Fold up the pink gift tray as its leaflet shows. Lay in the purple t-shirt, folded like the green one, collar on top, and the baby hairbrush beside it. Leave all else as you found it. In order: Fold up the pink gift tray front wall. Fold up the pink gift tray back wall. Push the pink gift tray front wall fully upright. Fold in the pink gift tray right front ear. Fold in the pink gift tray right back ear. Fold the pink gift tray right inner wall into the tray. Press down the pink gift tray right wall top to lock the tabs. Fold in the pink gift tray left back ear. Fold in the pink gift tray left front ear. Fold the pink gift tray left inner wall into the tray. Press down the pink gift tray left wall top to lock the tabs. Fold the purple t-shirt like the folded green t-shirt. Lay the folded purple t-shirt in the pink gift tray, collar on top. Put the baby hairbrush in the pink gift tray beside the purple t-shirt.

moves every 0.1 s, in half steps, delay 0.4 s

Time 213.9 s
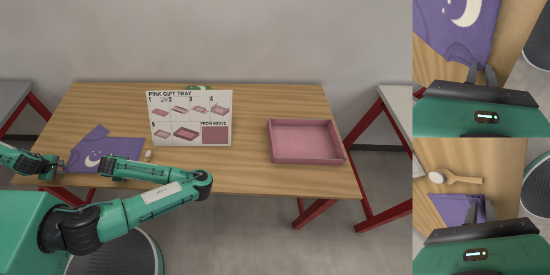C554 R397741372501593537496537407020e487700334 L315739373502593536495536407020e229658378

R501462553478500500500 L506470557478500500500
R501480563480500501500 L505486565481500500500e501490498
R503494569482500502500 L504494570483500501500
R503500572483500501500 L504498570483500501500
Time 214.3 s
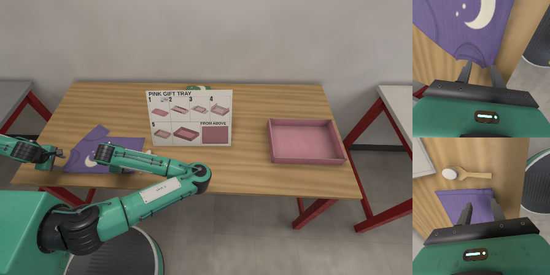C554 R397729376501596528495528404044e485696339 L315729380501596528495528404044e227651375

R503502572484500502500 L505502568483500501500
R503512569486500500500 L505514565486500500500
R503522562487500501500 L503524562488500500500
R504528545490500501500 L502526547493500500500e525516517
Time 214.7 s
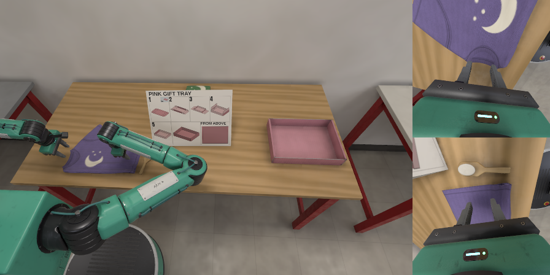C554 R397726390500599513495513401044e481693346 L316726394500599514495514401044e227648374

R502526530493500500500 L502524530494500501500
R501514513 L501512513
L499504502
R499498497
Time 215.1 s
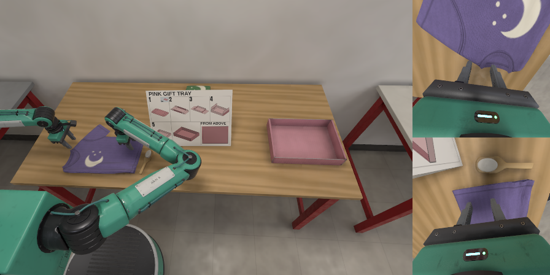C554 R398730405500600502495502400044e475694353 L317730408500600503495503400044e231652378

hold
hold
R499512497 L500514500
R501524496 L500526500
